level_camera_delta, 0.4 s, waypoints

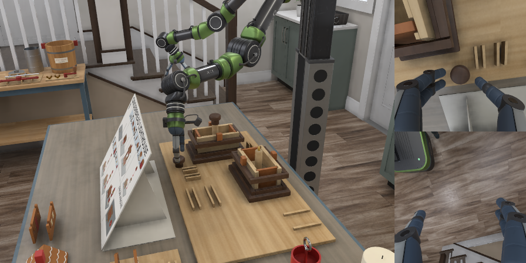R -143 714 2218, 0 100 0, -100 0 -2, 126, tips 0 -75 146, 12 74 147, -12 74 147. L -88 635 1132, 0 100 3, -3 3 -100, 53, tips 0 36 146, 12 -35 146, -12 -34 146. Base. Camera 699, -2 44 90, 100 4 0

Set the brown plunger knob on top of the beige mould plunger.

R500500501500500500500 L501517500500500500501t500499500i500499500m500500500 B500500500
